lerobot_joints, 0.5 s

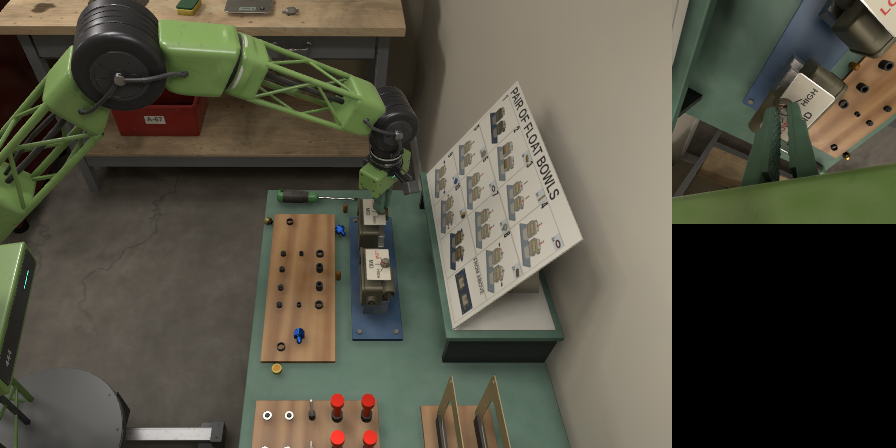R joints -3 44 75 0 60 -126, 999 42 1022, 0 0 -100, -79 -62 0, 10. Torso joints 610. Base. Camera 740 -722 1866, 14 65 -75, 98 -20 1
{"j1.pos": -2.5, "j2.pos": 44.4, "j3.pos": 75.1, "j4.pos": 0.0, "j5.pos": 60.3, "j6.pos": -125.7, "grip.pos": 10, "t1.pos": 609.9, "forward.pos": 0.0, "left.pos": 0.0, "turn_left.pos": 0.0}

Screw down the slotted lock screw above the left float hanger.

{"j1.pos": -2.6, "j2.pos": 44.4, "j3.pos": 75.2, "j4.pos": -0.1, "j5.pos": 60.2, "j6.pos": -80.1, "grip.pos": 7, "t1.pos": 609.9, "forward.pos": 0.1, "left.pos": 0.0, "turn_left.pos": 0.0}
